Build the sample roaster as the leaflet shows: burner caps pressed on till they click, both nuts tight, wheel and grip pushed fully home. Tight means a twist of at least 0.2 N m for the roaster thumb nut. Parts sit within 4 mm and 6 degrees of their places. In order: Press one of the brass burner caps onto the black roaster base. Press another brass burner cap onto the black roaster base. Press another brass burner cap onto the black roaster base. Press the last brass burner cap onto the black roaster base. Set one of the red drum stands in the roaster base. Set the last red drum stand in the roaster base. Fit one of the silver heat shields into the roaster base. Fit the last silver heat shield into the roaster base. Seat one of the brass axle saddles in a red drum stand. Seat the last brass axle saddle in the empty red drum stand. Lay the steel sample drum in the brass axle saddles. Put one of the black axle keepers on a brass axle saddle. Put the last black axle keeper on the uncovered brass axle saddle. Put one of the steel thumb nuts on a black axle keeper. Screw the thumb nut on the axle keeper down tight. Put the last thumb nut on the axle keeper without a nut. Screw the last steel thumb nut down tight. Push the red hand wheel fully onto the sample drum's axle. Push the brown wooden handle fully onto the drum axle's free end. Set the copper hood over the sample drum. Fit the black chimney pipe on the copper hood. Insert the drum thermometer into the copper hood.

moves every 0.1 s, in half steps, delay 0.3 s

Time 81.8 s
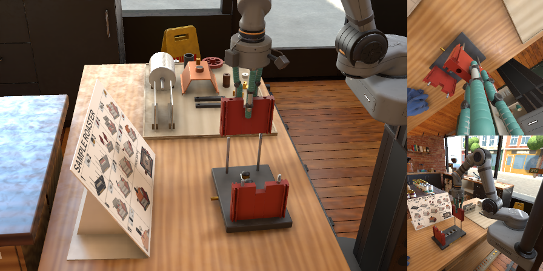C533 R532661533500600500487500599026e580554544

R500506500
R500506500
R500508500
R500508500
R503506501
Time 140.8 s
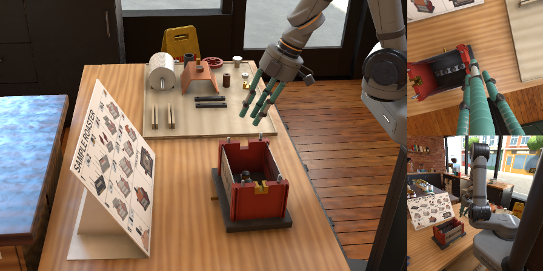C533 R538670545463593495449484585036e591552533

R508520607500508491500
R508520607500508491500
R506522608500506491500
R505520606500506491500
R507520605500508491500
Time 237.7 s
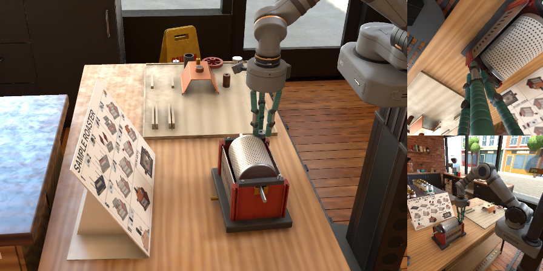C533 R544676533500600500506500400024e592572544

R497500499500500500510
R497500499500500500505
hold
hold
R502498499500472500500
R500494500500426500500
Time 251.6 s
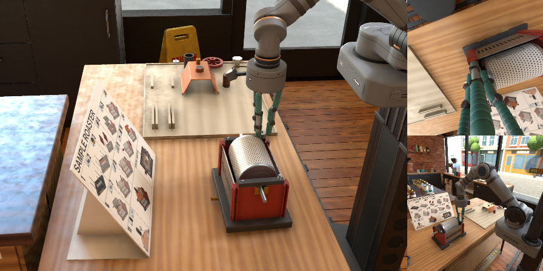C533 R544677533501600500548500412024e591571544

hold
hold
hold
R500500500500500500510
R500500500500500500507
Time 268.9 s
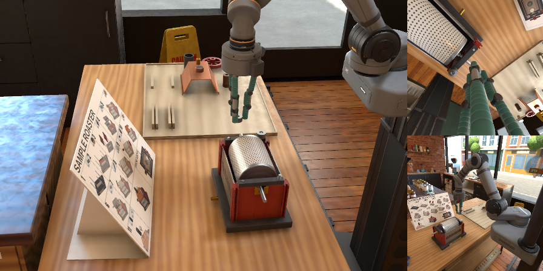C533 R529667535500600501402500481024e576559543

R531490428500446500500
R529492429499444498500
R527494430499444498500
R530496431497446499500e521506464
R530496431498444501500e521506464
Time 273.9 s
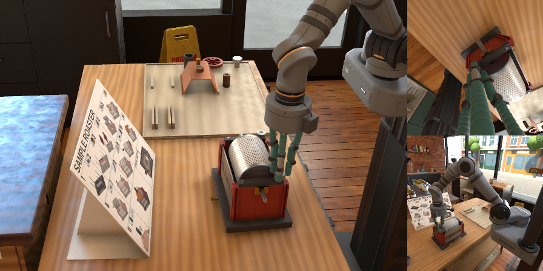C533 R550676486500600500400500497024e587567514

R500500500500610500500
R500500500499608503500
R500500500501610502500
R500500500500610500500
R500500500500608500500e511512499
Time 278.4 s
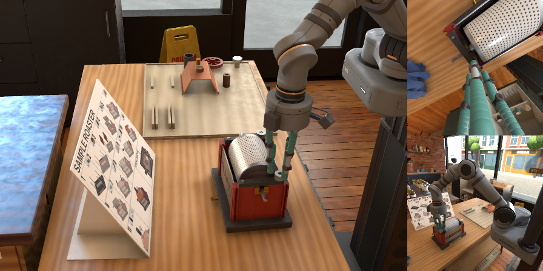C533 R550674486500600501450499587029e590569514

R498500501499390498500
R501500502499392498500
R500500500499390498500
R502500499500390500500
R500500500500392500500
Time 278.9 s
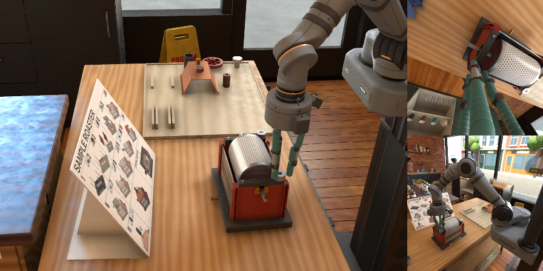C533 R550674486500600500400500500029e588567515

R500500500499392498500e496498502
R500502500499390498500
R500510500500390500500
R500510500500416500500
R498506501500462500500
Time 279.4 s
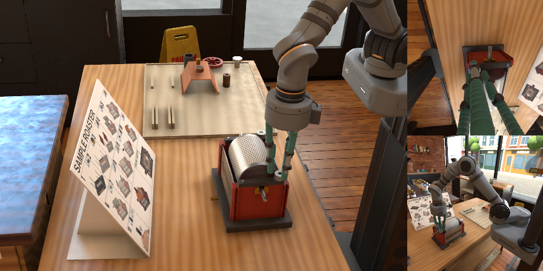C533 R550674486500600500441500419029e587566515

R500500500500492500500
hold
hold
hold
R500500500500500500486
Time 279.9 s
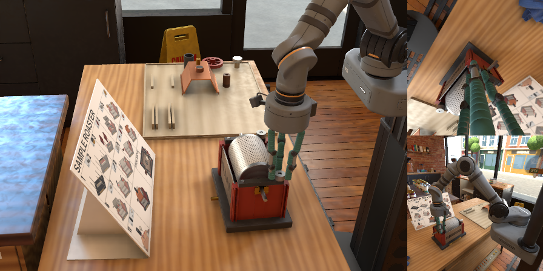C533 R550676486499600500497500400029e585565515

hold
hold
hold
hold
hold
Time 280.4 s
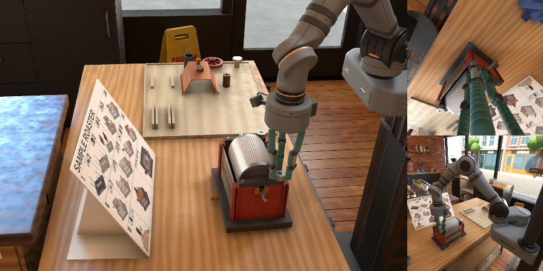C533 R550676486499600501497501400025e585565515

R500500500500508500500
R500502500500546500500
R500502500500588500500
R500502500500606500500
R500502500500610500500
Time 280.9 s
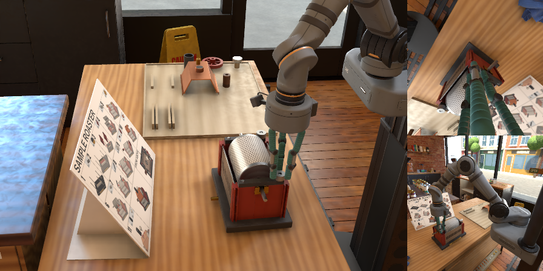C533 R550676486499600500489500401024e585566515

R500502500500608500500
R500502500500610500500e513512494
R500502500500610500500
R500502500501610502500
R500502500502610499500
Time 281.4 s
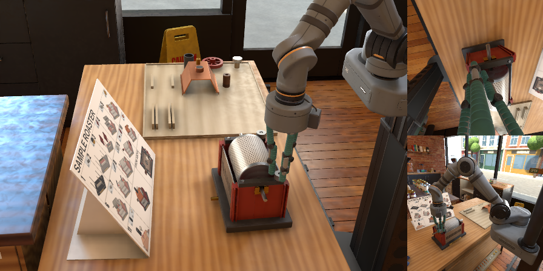C533 R550676486500600500410500456024e587567514

R500502500502610499500
R500502500500608500500
R500502500501608502500
R500502500501610502500
R500502500500610500500
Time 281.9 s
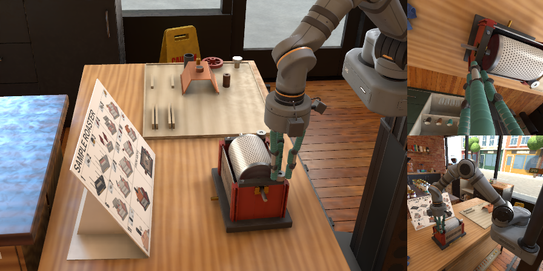C533 R550676486500600501417500556024e589569514

R500502500500608500500e511514499
R500502500501610502500
R500502500501610502500
R500502500501610502500
R500502500500610500500
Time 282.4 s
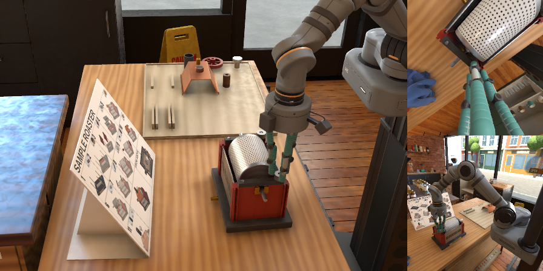C533 R550676486500600500507500600024e591572513

R500502500500608500500
R500502500501608502500
R500502500503610501500
R500502500502610499500e509514500
R500502500500610500500
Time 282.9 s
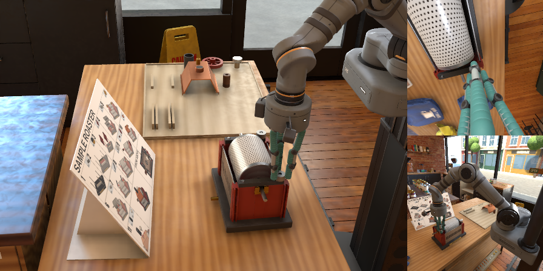C533 R550676486500600500590500543024e593573513

R500502500501608502500
R499502498501610502500
R499502498500610500500
R499502498500602500500
R499502498502562499500
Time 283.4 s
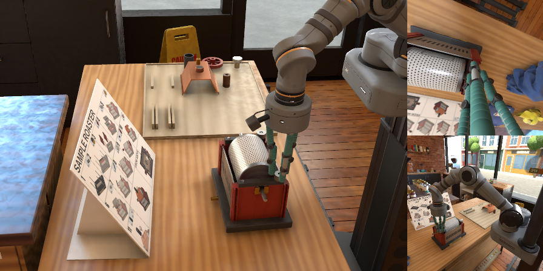C533 R550676486500600500582500443024e595576513

R499502498502522499500
hold
hold
R500502500500498500510
R500502500500498500505
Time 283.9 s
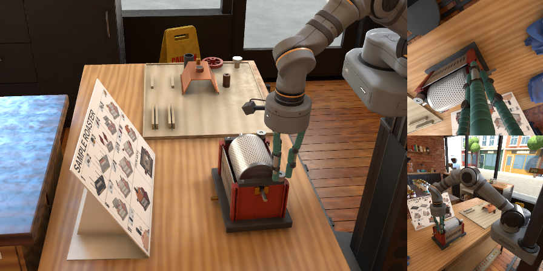C533 R550676486500600501535501406024e595577513

R499500498
hold
R498500501498492501500
R500496500498454501500
R500490500500412500500e503494501
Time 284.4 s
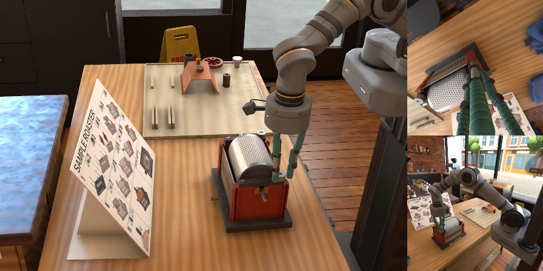C533 R550676486500600501536501407029e595577513

R498490501500392500500
R500496500500390500500
R500500500500392500500
R500500500499392498500
R500500500499390498500
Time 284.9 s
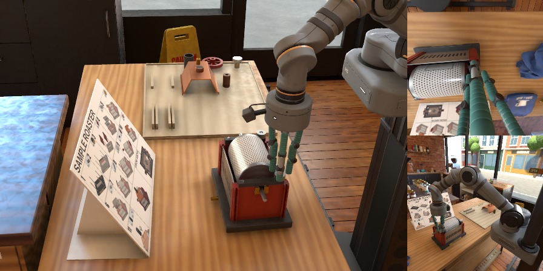C533 R550675486499600500586501449029e595575513

R500500500499390498500
R500498500500390500500
R500500500500390500500e500496500
R500500500499392498500
R500500500499392498500
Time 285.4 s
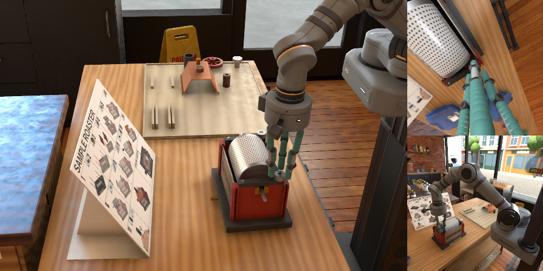C533 R550675486500600501587500549029e593572513

R498500501499390498500
R500500500499392498500
R502500499499392498500
R500500500499392498500
R498500501499392498500
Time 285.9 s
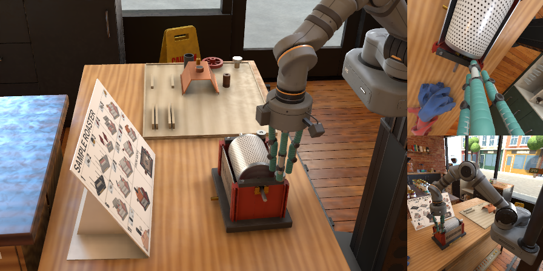C533 R549675486500600501500499600029e591570514

R500500500499390498500e498498501
R500500500500390500500
R502500499498390501500
R500500500499392498500
R499500503499392498500
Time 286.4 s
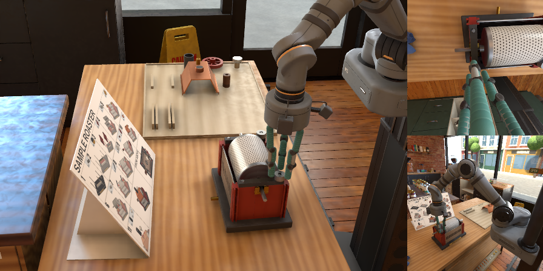C533 R549675486500600501414500550029e590568514

R498500501499392498500
R502500499500390500500
R502500499500390500500
R500502500499392498500
R498506501499392498500e492502502
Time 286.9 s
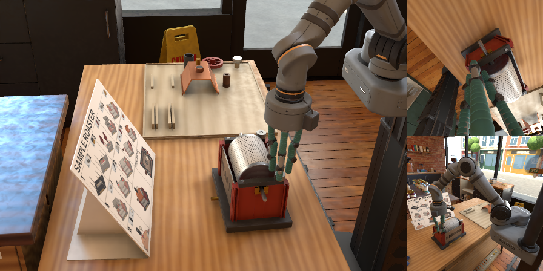C533 R549675486500600500409500459029e587566515

R498510501500400500500
R502508499500438500500
R500504500500478500500
hold
hold
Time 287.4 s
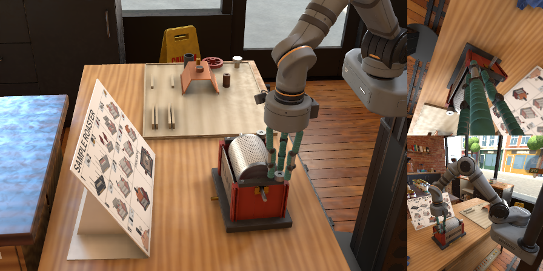C533 R550676486499600501493501400029e585566515

R501498502500502500486
hold
R500500500500500500500
hold
hold
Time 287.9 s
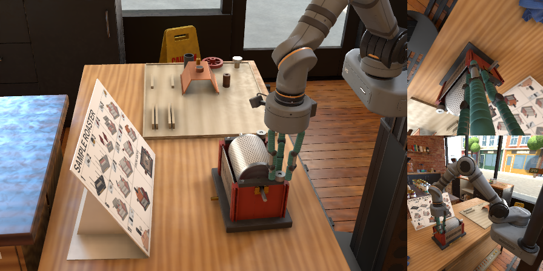C533 R550676486500600500496500400026e585566515

hold
R500500500500508500500
R500500500500546500500
R500502500500588500500
R500502500500606500500
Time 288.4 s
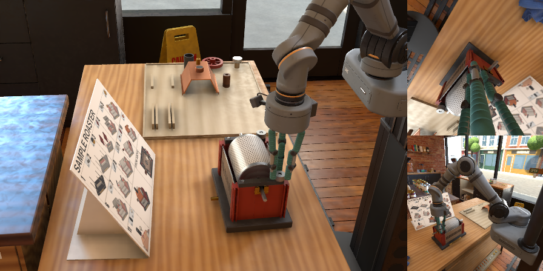C533 R550676486500600500496500400024e585566515

R500502500500608500500
R500502500503608501500
R500502500503610501500
R500502500500610500500e511510495
R500502500498610501500
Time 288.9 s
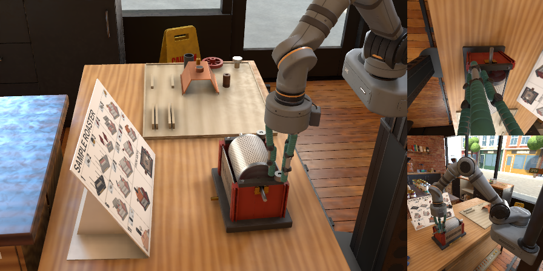C533 R550676486500600500421500438024e586567515

R500502500501610502500
R500502500500610500500
R500502500500610500500
R500502500500610500500
R500502500500610500500
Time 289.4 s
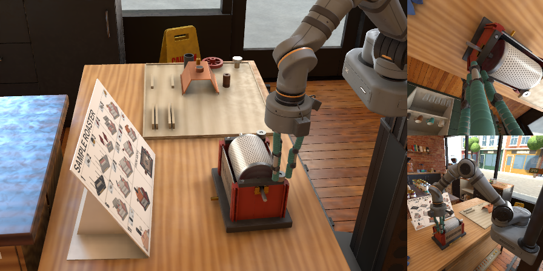C533 R550676486499600501407499538024e589569514

R500502500500610500500e510514498
R500502500501610502500
R500502500501608502500
R500502500500608500500
R500502500500610500500
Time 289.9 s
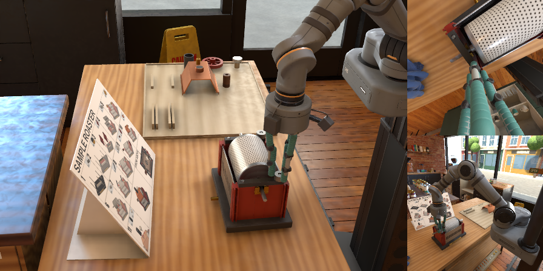C533 R550676486500600500487500599024e591571513

R500502500502610499500
R500502500502610499500
R500500500501610502500
R500500500501608502500e511514499
R500502500501608502500
